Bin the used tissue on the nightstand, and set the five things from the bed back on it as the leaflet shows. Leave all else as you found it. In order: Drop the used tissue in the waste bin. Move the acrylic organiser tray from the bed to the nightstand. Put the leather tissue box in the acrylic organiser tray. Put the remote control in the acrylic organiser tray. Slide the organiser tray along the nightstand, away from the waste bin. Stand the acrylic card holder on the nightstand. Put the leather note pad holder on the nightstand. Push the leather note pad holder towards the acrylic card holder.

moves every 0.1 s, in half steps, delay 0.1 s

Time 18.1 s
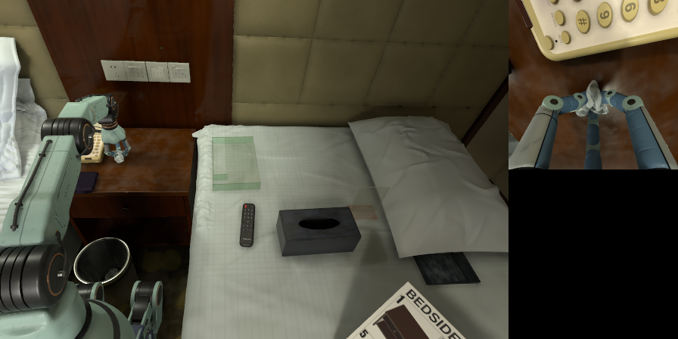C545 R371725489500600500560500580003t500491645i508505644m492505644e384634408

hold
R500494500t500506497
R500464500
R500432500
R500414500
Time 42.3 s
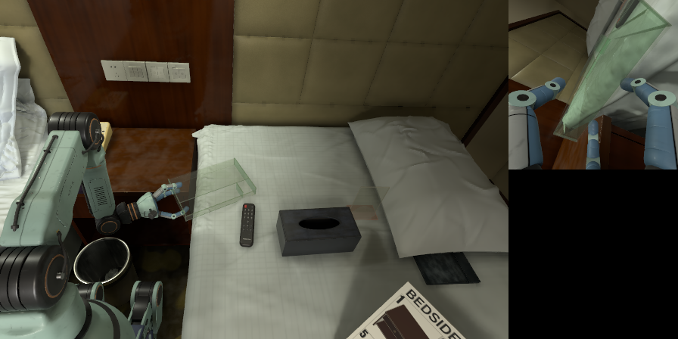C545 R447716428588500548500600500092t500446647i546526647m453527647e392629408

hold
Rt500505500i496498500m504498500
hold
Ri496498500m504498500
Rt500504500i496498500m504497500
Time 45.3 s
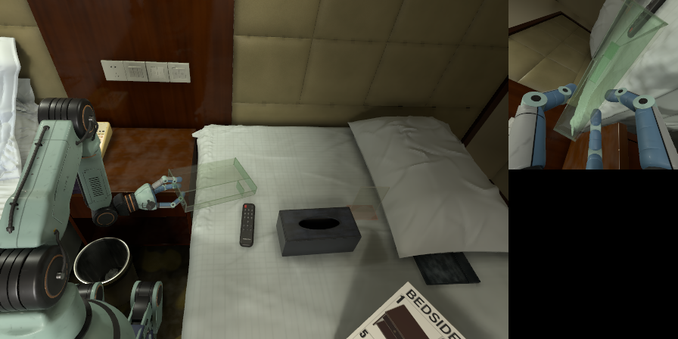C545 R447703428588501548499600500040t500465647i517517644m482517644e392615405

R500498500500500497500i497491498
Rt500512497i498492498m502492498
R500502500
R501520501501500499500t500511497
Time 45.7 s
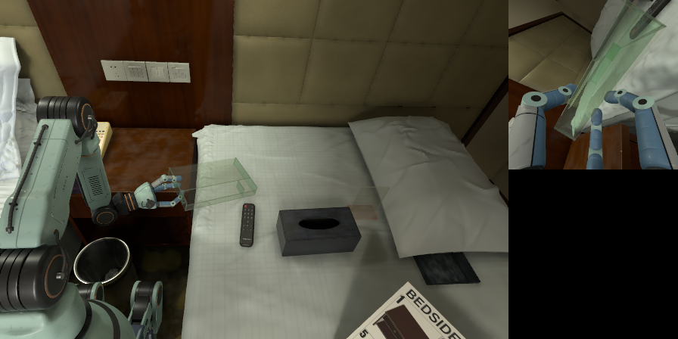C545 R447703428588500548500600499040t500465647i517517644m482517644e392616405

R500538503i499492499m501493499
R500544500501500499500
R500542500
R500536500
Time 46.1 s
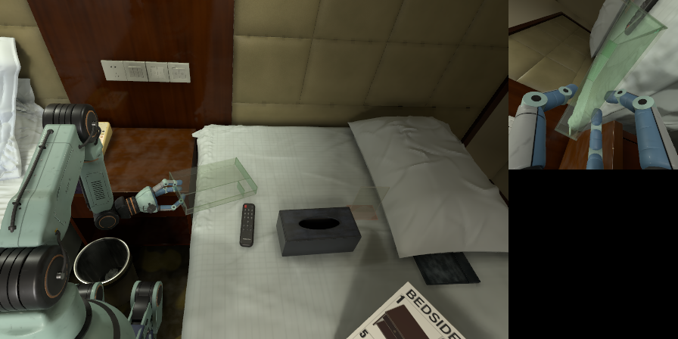C545 R447711428588499548501600501040t500466647i518517645m482517645e391626408

R500530500t500509498i500493499m502495499
R500518500t500506498i503495499m499497499
Rt500501500i509498501m491498501
Rt500498500i512503502m487501502
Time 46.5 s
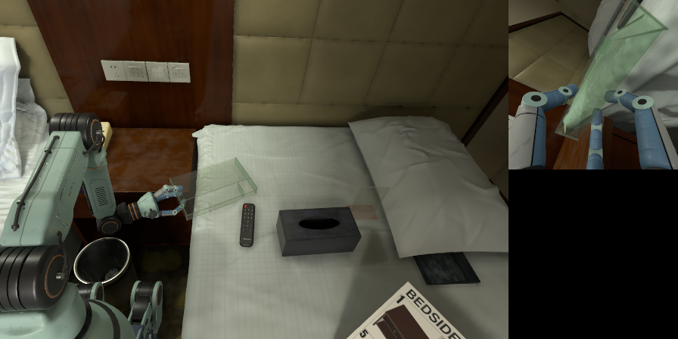C545 R447716429588498548501600501041t500465646i519517645m481517645e391630408

Rt500498500i512503502m488503502
Ri511502501m490502501
Ri505500500m495501500
Ri501499500m499499500
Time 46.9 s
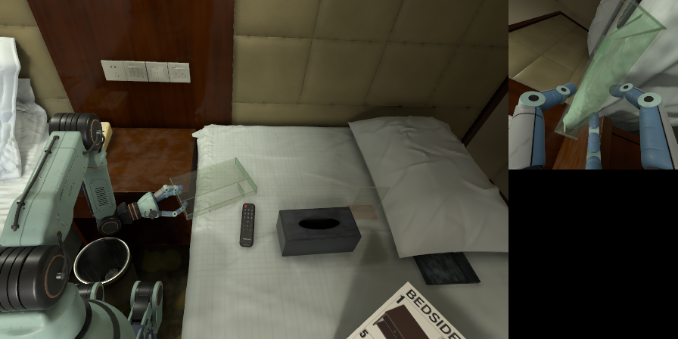C545 R447716429588499548501600500059t500463647i532519647m468519647e391630408

hold
R501502501
R504504501t500506500i495497500m505497500
Rt500501500i489494500m511494500
Ri489494500m511494500
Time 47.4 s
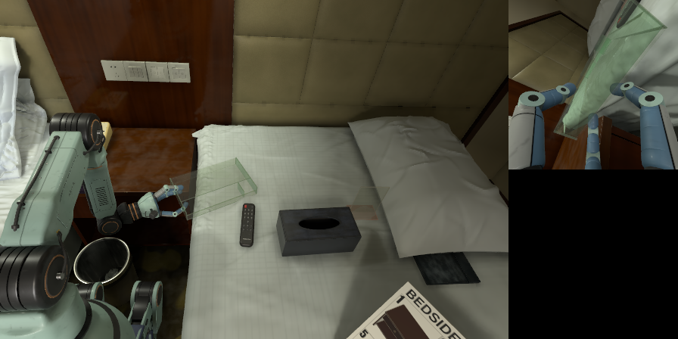C545 R447716429588499548501600500055t500464647i530517647m470518647e392630408

Ri501500500m511493500
Rt500507498i494496497m506496497
Rt500521494i480487490m518488490
Rt500531488i467480479m530481478
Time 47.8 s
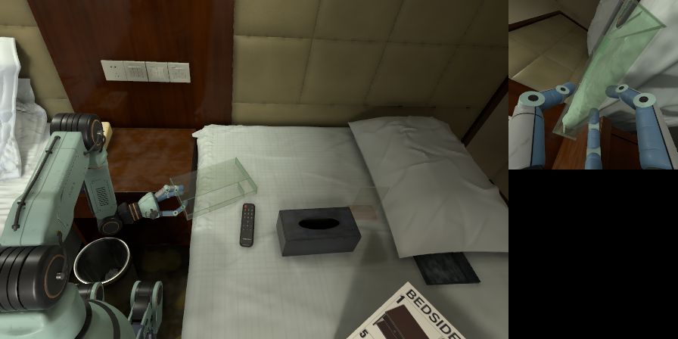C545 R447717429588499548501600500045t500462647i523514646m479514647e392630408

Rt500534485i469479478m531479476
Rt500536484i478479483m523478482
Rt500535485i488478488m512478488
R500498500m511477489
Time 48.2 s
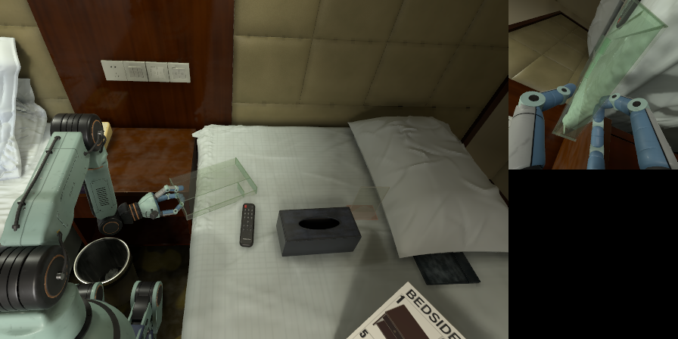C545 R447717429588499548501600501028t500464646i507513641m494513640e392631408

R500494500i489477487m510477488
R500488500
R500480500t500535484i490476488m509476488
R500472500i491476488m508475488
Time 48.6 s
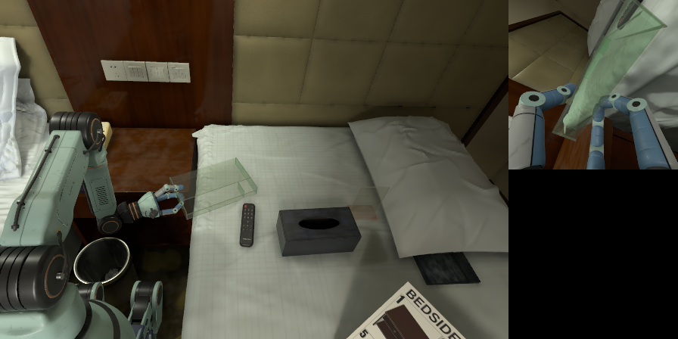C545 R447714429588500548500600500028t500464646i507513641m494513641e392628408

R500466500i492475489m507475489
R500462500t500535485i481480483m517481484
R500460500
R500464500
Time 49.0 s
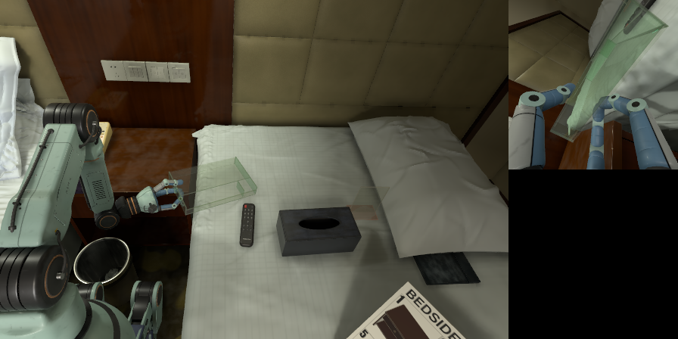C545 R447707429588501548499600500028t500463647i506514640m494513640e392619406

R500478500
hold
hold
R500498500503500494500i484479484m516479484
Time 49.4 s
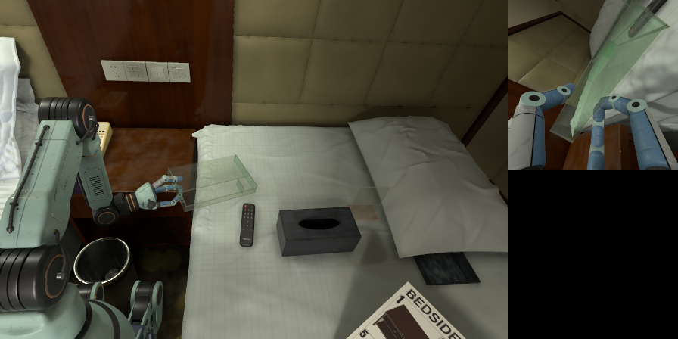C545 R447704429588501548499600500028t500464647i506514640m494514640e392616405

hold
hold
R503474500500500500500
R507448499496500504500
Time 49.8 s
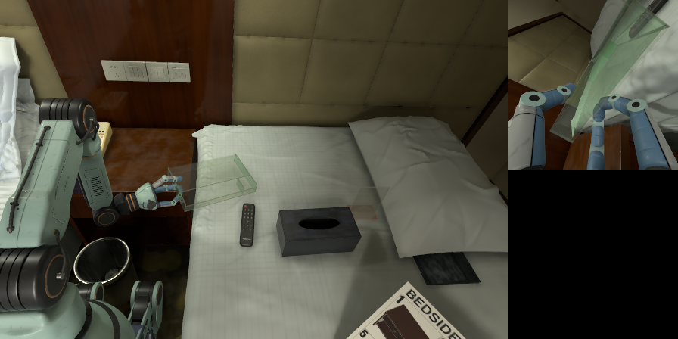C545 R448702429588501548499600499028t500463647i506514640m494513640e392614404

R511434497494500508500
R516430496494500511500
R518422496491502514500
R521418496490502518500
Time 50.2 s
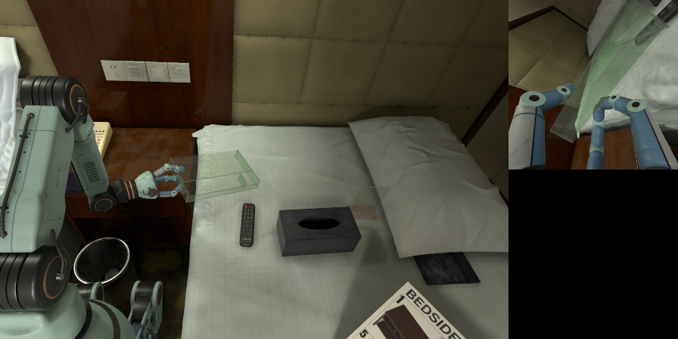C545 R451688428587514547488599493028t500464647i506514640m494514640e396591393

R530410493489500523500i484478484
R534406492484500527500
R537408486483502528500
R538414482483502528500
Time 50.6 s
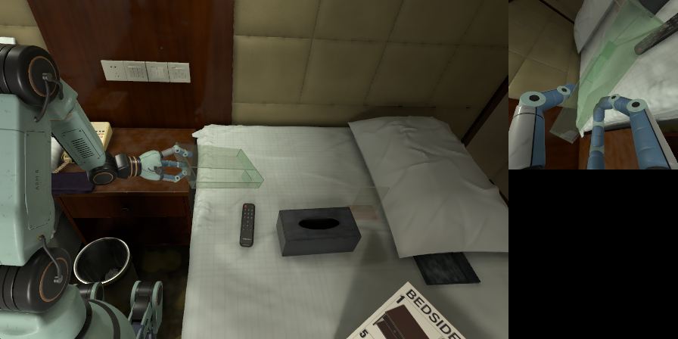C545 R458669426581539544466592481028t500464647i506514640m495513640e400564365

R535426485484502527500
R531438486486502525500
R527452487489502520500
R526458489489502514500i485477484m515478484
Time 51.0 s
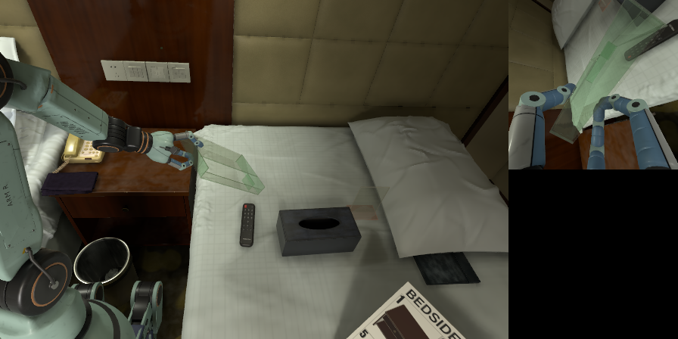C545 R465656423571560537447580472028t500464647i506514640m495513640e399555344

R520468489490502513500
R514472492493502513500
R516476493493502513500
R517476494494502511500
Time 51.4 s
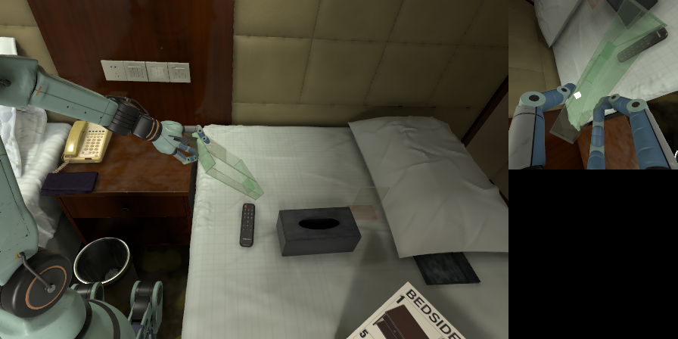C545 R469650421564570532438571468028t500463647i506513640m495513640e398553339

R517478492494502514500
R518480487493504516500
R520480486493506516500
R520476486494510520500
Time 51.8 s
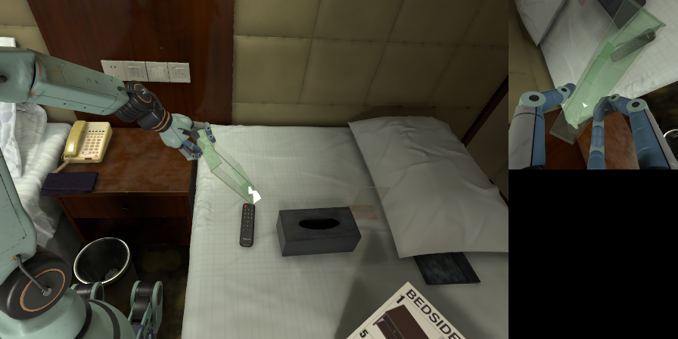C545 R473646419555579527428561466028t500463647i506513640m495513640e397553338

R526468486497516525500
R534462483498520533500
R540460478498530538500
R541462471498540541500
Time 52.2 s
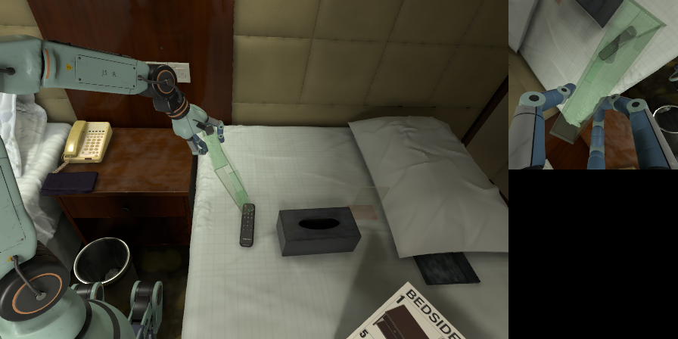C545 R479639414536592517411539479028t500463647i506513641m495513640e401554342

R536468465501548535500
R531474461503554528500
R526480461501558521500i486476484m514478485
R519486465503560517500
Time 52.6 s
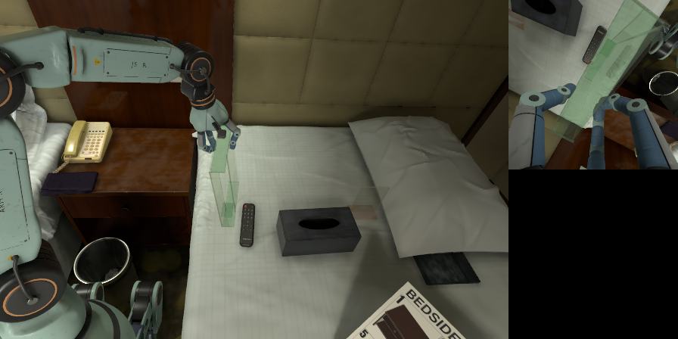C545 R486634406518598508403516517027t500463647i506513641m495513640e408556347

R516490468504562513500
R513492468504562510500
R512492469503560509500
R510492470503562509500i482480483m516481484
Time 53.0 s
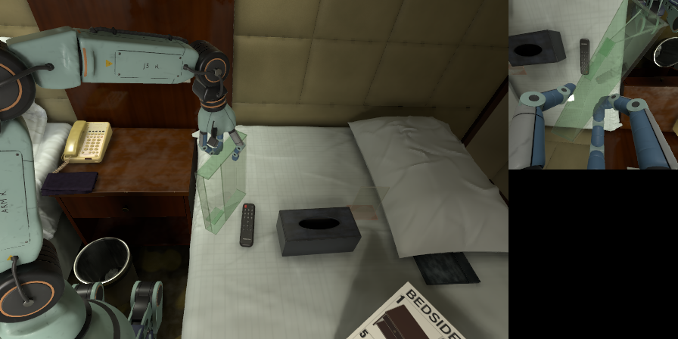C545 R489632399511599505420506560027t500463647i506513641m495513640e411557347

R511492472503564506500
R513490470503562506500
R513490470503560506500
R514488469503562503500
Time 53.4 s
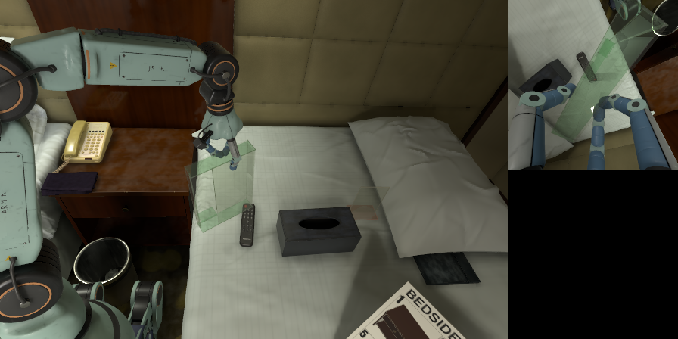C545 R492631392508600503457501590028t500464647i506513641m495513640e412557347

R514486469503564500500
R514486472503558500500m516480484
R510492482503534500500
R503496494500512500500
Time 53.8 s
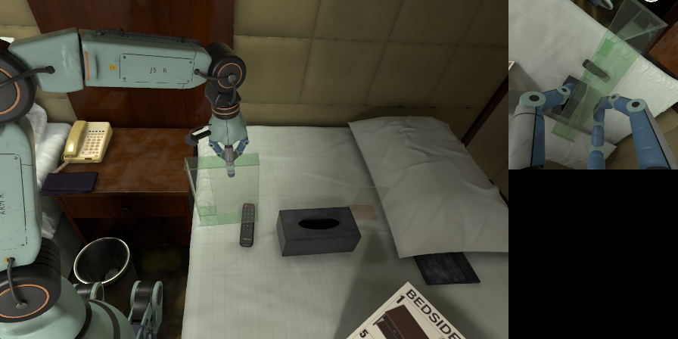C545 R495629387508600502495498600027t500464647i506513641m495513640e412556346

hold
hold
R503494492503516500500
R509490483504534499500
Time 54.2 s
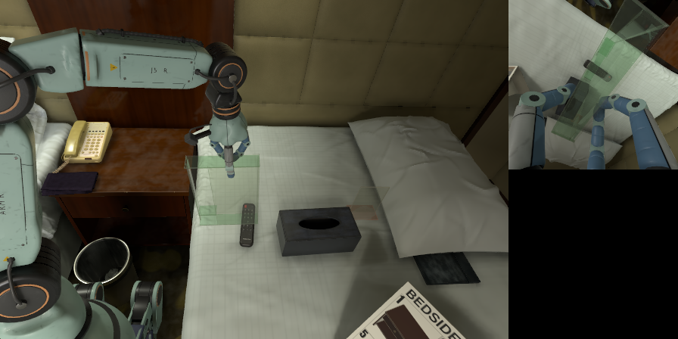C545 R495629386508600502501498600027t500464647i506513641m495513640e412556346

R510488479506542497500
R511486477507546496500
R513484476506548494500
R516484476506552494500
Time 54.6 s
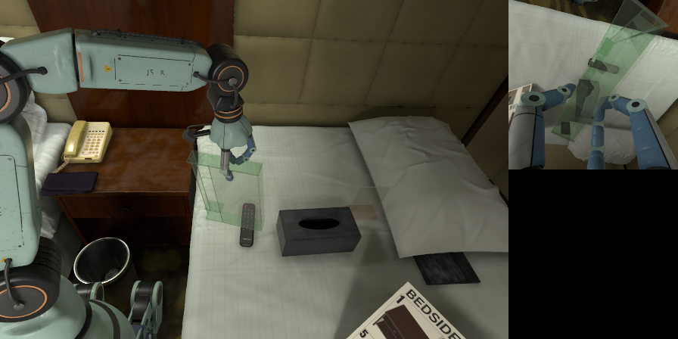C545 R498626381511599503535493593027t500464647i506513641m495513640e411556344

R517486475509556494500
R521486470511558492500
R529488466513558487500
R537490463514558486500
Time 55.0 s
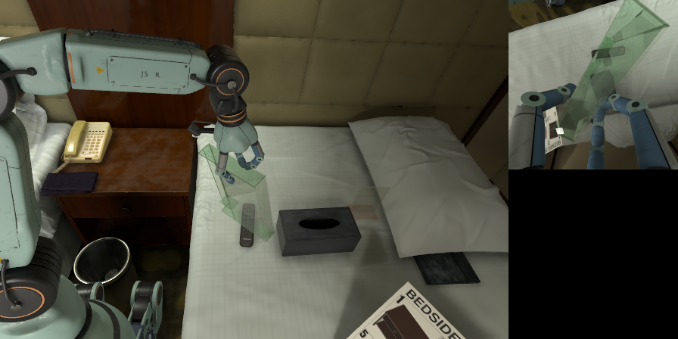C545 R503624375519598505571483569027t500464647i506513641m495513640e409555342

R553492462516552482500
R572496462516548476500
R584498468514538472500
R589500474514528469500
